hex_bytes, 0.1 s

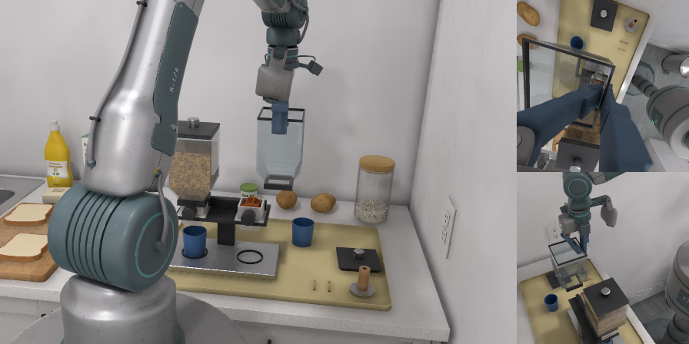R 57 318 1116, 1 100 1, -13 1 -99, 2. Camera 670, 1 35 94, 100 -3 0

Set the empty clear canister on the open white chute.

74088880D800800800FFF
